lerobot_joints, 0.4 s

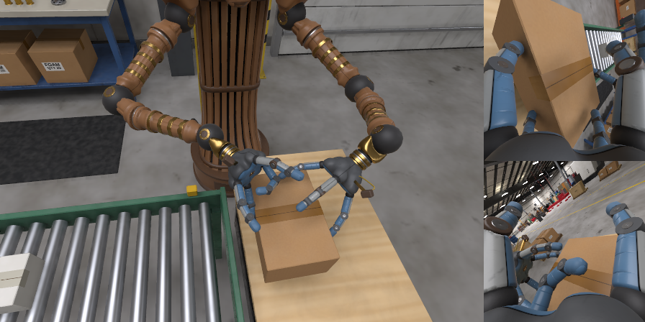R joints 40 72 -82 98 17 -23 -135, 939 -9 377, 81 59 -6, 4 -16 -99, 195, tips 0 -110 179, 110 0 179, 20 157 143, 26 0 114. L joints 34 71 -60 72 95 -70 152, 912 94 287, 27 -73 -62, 44 -48 76, 195, tips 0 110 179, 108 1 180, 1 -114 177, -110 0 179. Torso joints 270. Camera 1231 -196 958, -59 14 -79, 16 99 5
{"right_j1.pos": 40.4, "right_j2.pos": 71.7, "right_j3.pos": -82.0, "right_j4.pos": 97.9, "right_j5.pos": 16.8, "right_j6.pos": -22.9, "right_j7.pos": -134.7, "right_grip.pos": 100, "right_thumb_x.pos": 0.0, "right_thumb_y.pos": -109.6, "right_thumb_z.pos": 178.9, "right_index_x.pos": 109.5, "right_index_y.pos": 0.0, "right_index_z.pos": 178.9, "right_middle_x.pos": 20.1, "right_middle_y.pos": 157.4, "right_middle_z.pos": 142.9, "right_ring_x.pos": 25.8, "right_ring_y.pos": 0.0, "right_ring_z.pos": 113.6, "left_j1.pos": 34.0, "left_j2.pos": 70.7, "left_j3.pos": -60.3, "left_j4.pos": 71.9, "left_j5.pos": 94.5, "left_j6.pos": -70.2, "left_j7.pos": 151.7, "left_grip.pos": 100, "left_thumb_x.pos": 0.0, "left_thumb_y.pos": 109.7, "left_thumb_z.pos": 178.9, "left_index_x.pos": 108.0, "left_index_y.pos": 1.0, "left_index_z.pos": 179.8, "left_middle_x.pos": 1.3, "left_middle_y.pos": -113.9, "left_middle_z.pos": 177.3, "left_ring_x.pos": -109.9, "left_ring_y.pos": 0.1, "left_ring_z.pos": 178.8, "t1.pos": 269.5}

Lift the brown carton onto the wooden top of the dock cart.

{"right_j1.pos": 31.2, "right_j2.pos": 63.8, "right_j3.pos": -78.4, "right_j4.pos": 94.4, "right_j5.pos": 7.3, "right_j6.pos": -24.5, "right_j7.pos": -134.4, "right_grip.pos": 100, "right_thumb_x.pos": 0.0, "right_thumb_y.pos": -109.6, "right_thumb_z.pos": 178.9, "right_index_x.pos": 109.4, "right_index_y.pos": 0.0, "right_index_z.pos": 179.0, "right_middle_x.pos": 12.9, "right_middle_y.pos": 145.0, "right_middle_z.pos": 158.2, "right_ring_x.pos": 25.8, "right_ring_y.pos": 0.0, "right_ring_z.pos": 113.4, "left_j1.pos": 37.0, "left_j2.pos": 66.0, "left_j3.pos": -58.3, "left_j4.pos": 68.2, "left_j5.pos": 98.5, "left_j6.pos": -71.7, "left_j7.pos": 140.5, "left_grip.pos": 96, "left_thumb_x.pos": 0.0, "left_thumb_y.pos": 109.7, "left_thumb_z.pos": 178.8, "left_index_x.pos": 82.0, "left_index_y.pos": 21.6, "left_index_z.pos": 183.7, "left_middle_x.pos": -18.9, "left_middle_y.pos": -60.4, "left_middle_z.pos": 184.5, "left_ring_x.pos": -109.8, "left_ring_y.pos": 0.0, "left_ring_z.pos": 178.8, "t1.pos": 269.3}
